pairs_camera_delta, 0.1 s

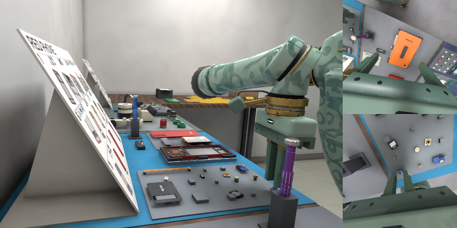R 194 118 449, -5 98 18, -15 -19 97, 19. L 232 -28 147, -4 98 18, 40 18 -90, 110. Base. Camera 221, 5 -98 -18

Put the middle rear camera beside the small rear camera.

R: position x=+0 y=+0 z=+0 rotation rx=-0.1 ry=+0.0 rz=+0.1 | L: position x=+0 y=-1 z=+0 rotation rx=+0.0 ry=+0.0 rz=+0.1 | base forward=+0 left=+0 turn_left=+0.0
